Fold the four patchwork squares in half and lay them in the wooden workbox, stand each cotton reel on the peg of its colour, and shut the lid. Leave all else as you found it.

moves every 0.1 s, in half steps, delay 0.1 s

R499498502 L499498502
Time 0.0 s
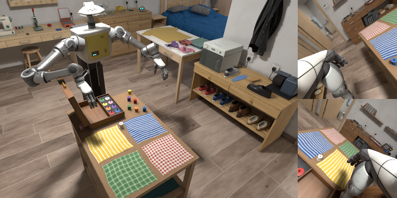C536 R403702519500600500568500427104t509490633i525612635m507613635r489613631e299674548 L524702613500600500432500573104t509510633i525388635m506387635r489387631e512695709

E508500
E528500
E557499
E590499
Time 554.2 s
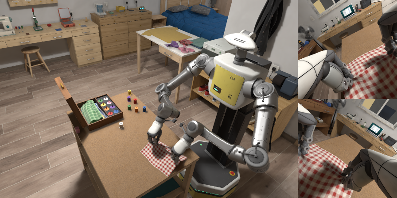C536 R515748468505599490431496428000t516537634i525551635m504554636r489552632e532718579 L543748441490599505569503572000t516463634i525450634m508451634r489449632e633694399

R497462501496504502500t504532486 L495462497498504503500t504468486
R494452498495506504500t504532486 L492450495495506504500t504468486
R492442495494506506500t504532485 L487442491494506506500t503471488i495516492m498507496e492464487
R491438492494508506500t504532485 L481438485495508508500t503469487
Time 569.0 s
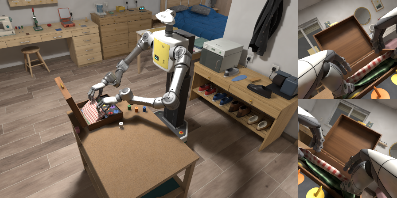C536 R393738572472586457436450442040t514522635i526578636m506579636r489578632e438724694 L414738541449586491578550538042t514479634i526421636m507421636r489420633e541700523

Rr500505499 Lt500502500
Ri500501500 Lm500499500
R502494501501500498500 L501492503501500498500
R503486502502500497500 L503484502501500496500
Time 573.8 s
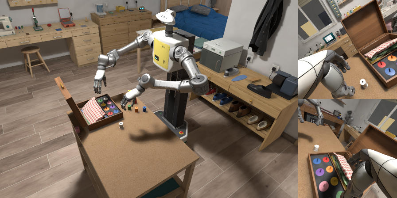C536 R410717581509599488474491404104t509490633i525612635m507612636r489613631e417697696 L467713521483598501582514555050t513482634i525417636m507417635r489416631e580656506

R492506468502466501500 L543498454499496497500
R491506467502466501500 L542500456499496497500
R488506463500466500500 L542498456497496498500
R490508462502466501500 L543498457497496498500
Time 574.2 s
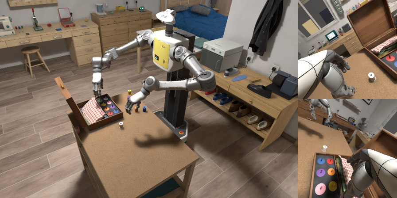C536 R408719573511599493499493400104t509490633i525612635m507612636r489613631e415690688 L476713511484599500581513557050t513482634i525417636m507417635r489416631e590650508

R490512464502466501500 L545496455499496497500
R491514463502466501500 L546496454
R490516462503466502500 L550498451499496497500
R488516463503466502500 L553498446
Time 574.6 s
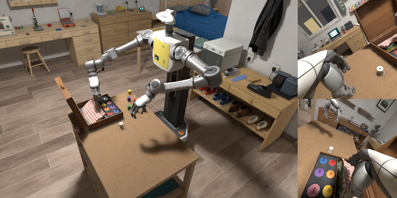C536 R406722565512599497524494403104t509490633i525612635m507612636r489613631e415685676 L485713501486599499580512559050t513482634i525417636m507417635r489416631e598644511

R489520466503468502500 L558498443499496497500
R488528471502470504500 L563498439501496498500
R490538476502474504500 L566502438502496497500
R491546484502480504500 L563506441502496497500
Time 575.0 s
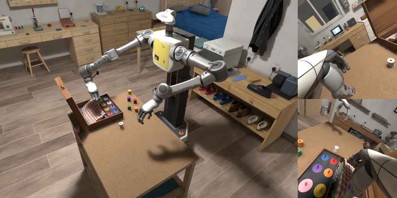C536 R403728558511599503546497411104t509490633i525612635m507612636r489613631e420679658 L497713488488599499578510561050t513482634i525417636m507417635r489416631e606637515

R496546492502488501500 L541504465
R500540500
R499534504
R500532507
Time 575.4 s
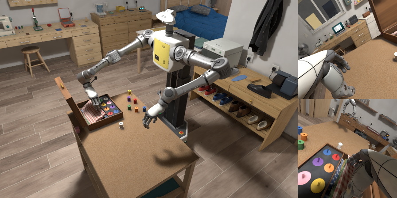C536 R402737556511599504552498415104t509490633i525612635m507612636r489613631e426678647 L504715481489599500578509562050t513482634i525417636m507417635r489416631e610633518

R502528504
R502522504
R502516504 L502498501
R504512505
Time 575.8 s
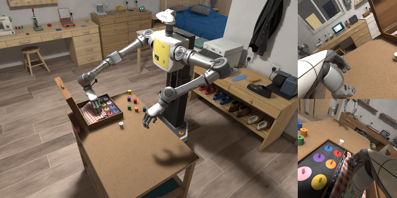C536 R402743556510599504552498415104t509490633i525612635m507612636r489613631e428680645 L504714481489599500578509562050t513482634i525417636m507417635r489416631e610633518

R504508505
R502506504
hold
hold
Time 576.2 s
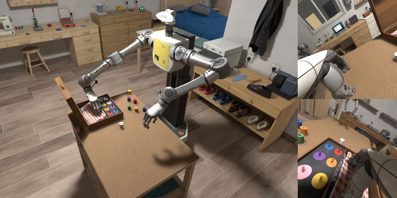C536 R402746555510599504552498415104t509490633i525612635m507612636r489613631e430680644 L504714481489599500578509562050t513482634i525417636m507417635r489416631e610633518

R504496505
hold
hold
hold
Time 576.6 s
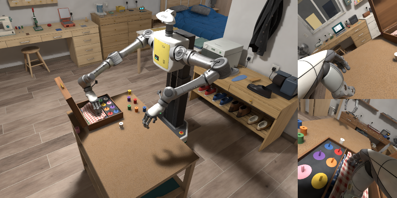C536 R402745555510599504552498415104t509490633i525612635m507612636r489613631e430680643 L504714481489599500578509562050t513482634i525417636m507417635r489416631e610633518

R504496508 L499498504
hold
R503498509
hold
hold
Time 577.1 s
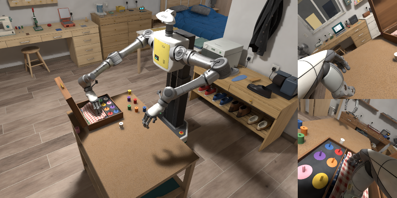C536 R402745556510599504552498415104t509490633i525612635m507612636r489613631e429681645 L504714481489599500578509562050t513482634i525417636m507417635r489416631e610633518

R502496504
R502490504499500502500t501506501i500494501m500497500r500497500
R502478504t501509501i500491501m500494500r500493500
R504464505499500502500t502511501i500489501m500491500r500491500
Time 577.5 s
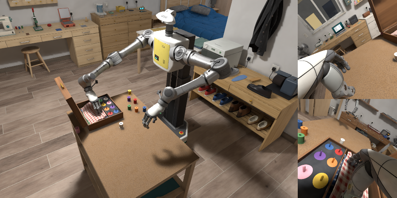C536 R402745556510599504552498415104t509491633i525611635m507612636r489613631e429681646 L504714481489599500578509562050t513482634i525417636m507417635r489416631e610633518

R504448505498502503500t502510500i500489500m500490500r500490500e477486520
R511440512498504503500t502510500i500489500m500489500r500490500
R528434523498506503500t502510500i500490500m500489500r500489500
R545442540499506504500t502510500i500490500m500489500r500489500
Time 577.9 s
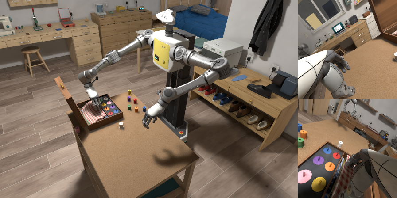C536 R403736556507600503551499414076t511505634i525595636m506600636r489600631e423680653 L504715481489599500578509562050t513482634i525417636m507417635r489416631e610633518

R559456552499506504500t502510500i500496500m500489500r500489500
R566472556499506502500t500503500i500496500m500495500r500495500
R569486559499504502500t500502500i500496500m500495500r500495500
R571496560499504502500t500503500i500497500m500498500
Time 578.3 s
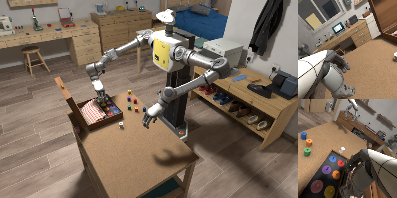C536 R414726565504600502547500412055t513516634i525587636m506587636r489587631e416684670 L504714481489599500578509562050t513482634i525417636m507417635r489416631e610633518

R571502560499504502500t501517498i499491499m500494499
R568506560499504502500t500501500i500499500m500499500e496522560
R568508560499504502500t500497500i500501500
R568510560500504500500
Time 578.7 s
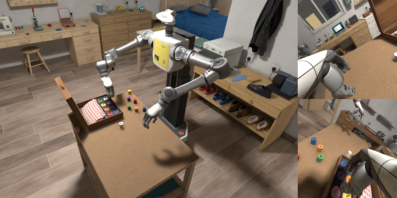C536 R428726577501600501544500410040t514525633i525580635m506582635r489585631e415689685 L504714481489599500578509562050t513482634i525417636m507417635r489416631e610633518

R569512559500504500500
R567514557500504500500
R567518557499502502500
R566526556
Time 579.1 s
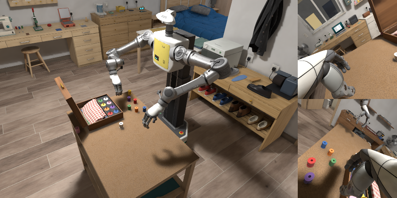C536 R442729589500600500541500409049t513518634i525583636m506584636r489585631e416695696 L504714481489599500578509562050t513482634i525417636m507417635r489416631e610633518

R562536551500500500500
R553544543
R541550532
R529548522
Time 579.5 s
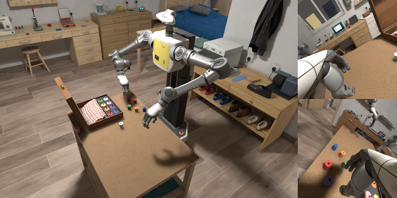C536 R455736599499600500540500409049t513518634i525583636m506584636r489585631e421703705 L504714481489599500578509562050t513482634i525417636m507417635r489416631e610633518

R519538515
R512524511
hold
hold
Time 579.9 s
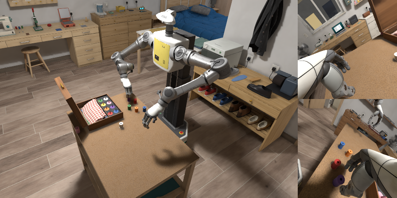C536 R459744602499600500541500409049t513518634i525583636m506584636r489585631e425709708 L504714481489599500578509562050t513482634i525417636m507417635r489416631e610633517

hold
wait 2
R497500501
hold
hold
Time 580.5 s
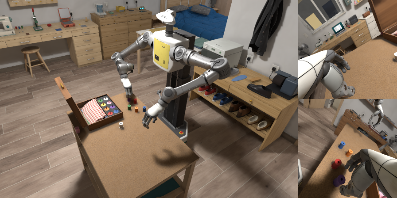C536 R460744603499600500541500409049t513518634i525583636m506584636r489585631e425709708 L504714481489599500578509562050t513482634i525417636m507417635r489416631e610633517

hold
R502506501
R503514502501502498500
R503522502
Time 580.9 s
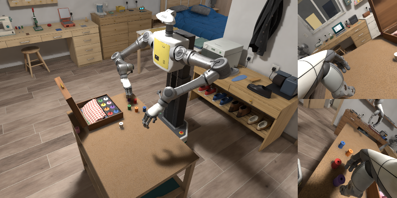C536 R459746602499600500540500409049t513518634i525583636m506584636r489585631e425709708 L504714481489599500578509562050t513482634i525417636m507417635r489416631e610633517

R502526504
R501528503
R501526503
R501518503
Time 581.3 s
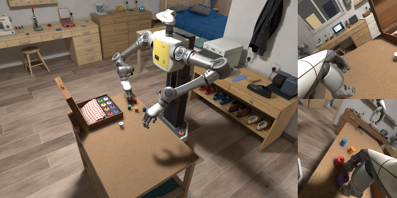C536 R460751602500600501540501408049t513518634i525583636m506584636r489585631e427712709 L504714481489599500578509562050t513482634i525417636m507417635r489416631e610633517

R501512503
R501506503
R501504503
hold
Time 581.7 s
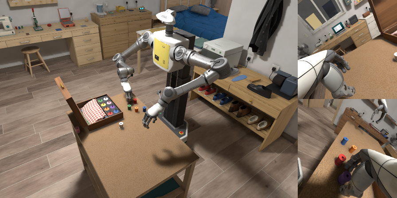C536 R460754602500600501540500408049t513518634i525583636m506584636r489585631e428713709 L504714481489599500578509562050t513482634i525417636m507417635r489416631e610633517

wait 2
Rt501503500i500496500m500496500r500496500
Rt501505500i500495500m500495500r500495500
Ri500494500m500495500r500495500
Rt501504500i500494500m500495500r500495500
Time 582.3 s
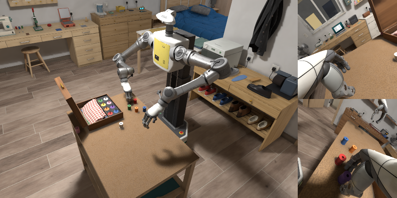C536 R460754602500600501540500408046t513519634i525581636m506582636r489582632e428713709 L504714481489599500578509562050t513482634i525417636m507417635r489416631e610633517

Rt501503500i500494500m500495500r500495500
Rt500503500i500494500m500495500r500495500
Rt501503500i500494500m500495500r500495500
Rt501503500i500494500m500495500r500495500
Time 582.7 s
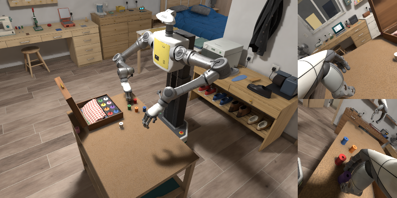C536 R460754602500600500540500408033t514524634i525573636m506574636r489575632e428713709 L504714481489599500578509562050t513482634i525417636m507417635r489416631e610633517

Rt501504501i500494500m500494500r500494500
Ri500494500m500494500r500494500
Rt500499500i500499500m500494500r500494500
Rt501505499i499497499m500499499r500494500
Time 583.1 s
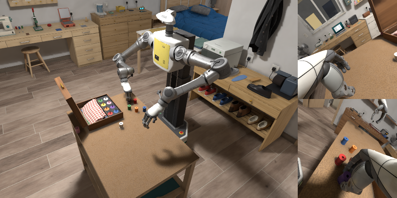C536 R460754602500600500540500408025t515526635i525567636m506568636r489568632e428713709 L504714481489599500578509562050t513482634i525417636m507417635r489416631e610633517

Rt501512497i499494498m500499498r500495500
Rt502517496i499492497m500498498
Rt501515497
Rt501514497i499491497m500496499r500499500
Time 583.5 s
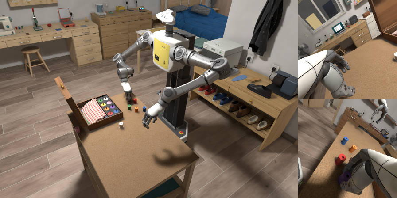C536 R460754602500600501540500408023t515528634i525567636m506568635r489562632e428713709 L504714481489599500578509562050t513482634i525417636m507417635r489416631e610633517

Rt501514497m500495499
Rt501514496i498490497
Rt501515496m500495498
R501492503t501515496
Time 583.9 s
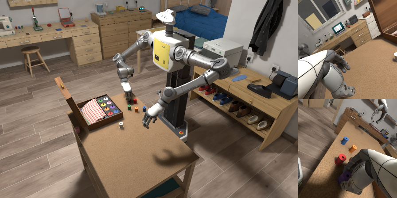C536 R460754602500600500540500408023t515528634i525567636m507568636r489561632e428713709 L504714481489599500578509562050t513482634i525417636m507417635r489416631e610633517

R501482503t501515496
R501468503497500501500t501515496
R499456502t501515496
R494446494t501515496
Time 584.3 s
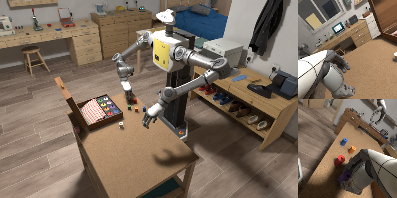C536 R460751602500600500540500408023t515528634i525567636m507568635r489561632e427712709 L504714481489599500578509562050t513482634i525417636m507417635r489416631e610633517

R487440484t501515496
R477438473t501515496
R470444463t501515496
R464456454t501515497
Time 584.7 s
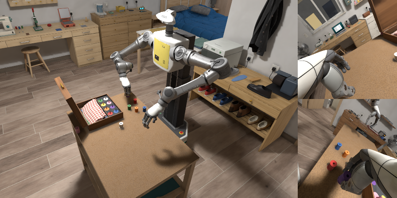C536 R457739599500600499540499408023t515528634i525567636m507568635r489561632e422705705 L504714481489599500578509562050t513482634i525417636m507417635r489416631e610633517

R459466450t501515497
R456474447t501515496
R455478445t501515496
R455482445t501515496
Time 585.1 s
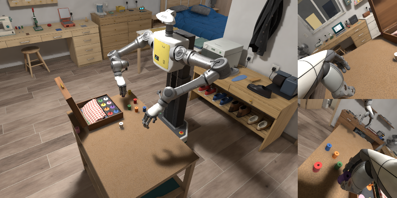C536 R448732588500600500540500408023t515528634i525567636m507568635r489561632e418698695 L504714481489599500578509562050t513482634i525417636m507417635r489416631e610633518

R456486444t501515496
R456490444t501515496
R455496445t501515496
R457502449t501515496
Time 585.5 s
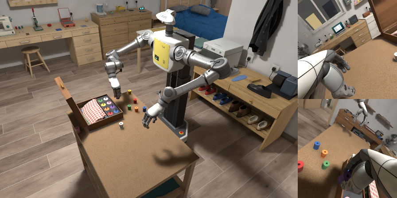C536 R440729577500600500540500408023t515528634i525567636m507568635r489561632e417693684 L504714481489599500578509562050t513482634i525417636m507417635r489416631e610633518

R466512458t501515496
R475516469t500515496
R481516478499498502500t500515496
R489510488t500515496
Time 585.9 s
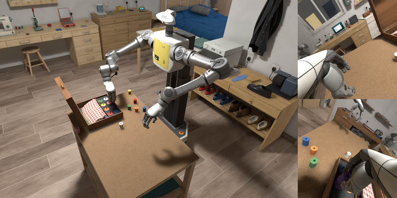C536 R431732566501600500540500408023t515528634i525567636m507568635r489561632e418691676 L504714481489599500578509562050t513482634i525417636m507417635r489416631e610633518

Rt500515496
Rt500515496
Rt500515496
Rt500515496
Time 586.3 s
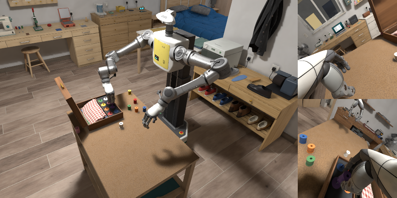C536 R430733564500600500541500409023t515528634i525567636m507568635r489561632e419691674 L504714481489599500578509562050t513482634i525417636m507417635r489416631e610633518

R501500503500502500500t500515496
R501506503t500515496
R501508503t500515496i499490497
R499510504t500515496
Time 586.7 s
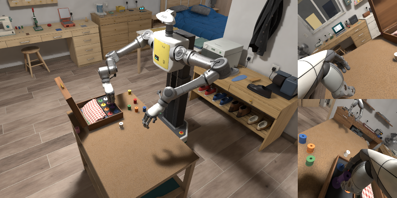C536 R430734564500600500540500408023t515528634i525567636m507568635r489561632e419692674 L504714481489599500578509562050t513482634i525417636m507417635r489416631e610633518

R501510503t500515496
R501510503t500515496
R501508503t500515496
R501510503t500515496
